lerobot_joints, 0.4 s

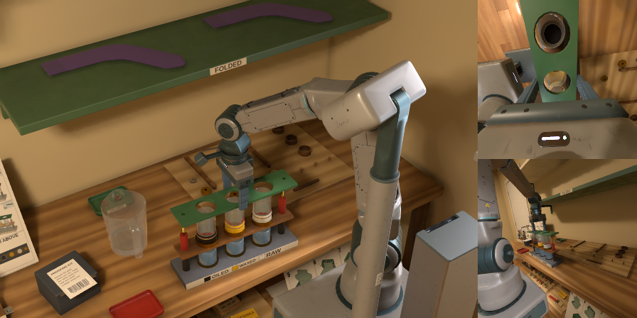R joints -47 3 -17 119 1 58 -57, 382 190 210, 0 0 -100, 100 -6 0, 73. Torso joints 517. Base. Camera -764 872 1328, 68 -41 -60, -53 -85 -1
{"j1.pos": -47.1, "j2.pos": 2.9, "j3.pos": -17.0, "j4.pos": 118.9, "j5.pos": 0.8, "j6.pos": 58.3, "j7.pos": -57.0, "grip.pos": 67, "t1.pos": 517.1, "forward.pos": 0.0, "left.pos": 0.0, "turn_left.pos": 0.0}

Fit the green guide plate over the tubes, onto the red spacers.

{"j1.pos": -47.5, "j2.pos": 3.1, "j3.pos": -16.5, "j4.pos": 119.4, "j5.pos": 1.0, "j6.pos": 57.7, "j7.pos": -56.2, "grip.pos": 59, "t1.pos": 517.2, "forward.pos": 0.0, "left.pos": 0.0, "turn_left.pos": 0.0}
